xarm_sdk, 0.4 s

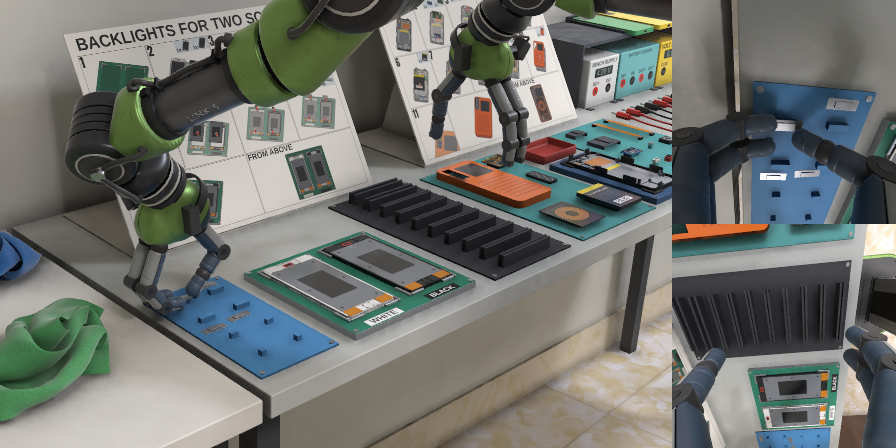R 438 -97 939, 0 0 -100, -100 -1 0, 115, tips 0 -66 146, 12 65 147, -12 65 147. L 510 322 811, 0 -8 -100, 2 -100 8, 13, tips 0 15 130, 12 -14 130, -12 -14 131. Base. Camera -379 924 1366, 67 -63 -39, -68 -73 3
right.set_servo_cartesian([437.6, -96.6, 939.0, 180.0, -0.1, -89.6])
right.set_gripper_position(772)
right.move_thumb(0.0, -66.3, 145.8)
right.move_index(11.5, 65.4, 147.1)
right.move_middle(-11.5, 65.2, 146.6)
left.set_servo_cartesian([510.4, 322.3, 810.7, 175.2, 0.1, 1.1])
left.set_gripper_position(84)
left.move_thumb(0.0, 15.3, 129.5)
left.move_index(11.5, -14.4, 130.1)
left.move_middle(-11.5, -14.1, 131.0)
base.move(0.0, 0.0, 0.0)

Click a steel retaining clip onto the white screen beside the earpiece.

right.set_servo_cartesian([437.9, -96.5, 938.8, 180.0, -0.1, -89.6])
right.set_gripper_position(776)
right.move_thumb(0.0, -66.6, 145.7)
right.move_index(11.5, 65.8, 147.0)
right.move_middle(-11.5, 65.8, 147.2)
left.set_servo_cartesian([510.1, 322.5, 810.0, 175.2, 0.2, 1.1])
left.set_gripper_position(6)
left.move_thumb(0.0, 10.8, 129.5)
left.move_index(11.5, -8.2, 130.5)
left.move_middle(-11.5, -6.0, 130.6)
base.move(0.1, 0.0, 0.0)
